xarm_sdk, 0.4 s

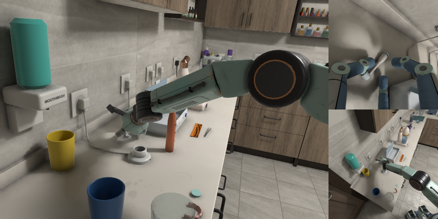R 790 286 868, 80 -3 -60, 27 -87 40, 36, tips 0 -26 147, 22 13 146, -23 13 146. Camera 3 549 1240, 84 -44 -33, -44 -90 7
arm.set_servo_cartesian([789.6, 285.5, 867.5, 146.1, -43.8, 42.2])
arm.set_gripper_position(216)
arm.move_thumb(0.0, -26.2, 146.6)
arm.move_index(22.3, 12.8, 146.3)
arm.move_middle(-22.7, 13.2, 146.4)

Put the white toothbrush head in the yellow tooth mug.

arm.set_servo_cartesian([809.7, 289.4, 865.9, 146.9, -43.3, 42.8])
arm.set_gripper_position(175)
arm.move_thumb(0.0, -22.6, 146.6)
arm.move_index(18.4, 10.0, 145.9)
arm.move_middle(-18.8, 10.4, 146.0)
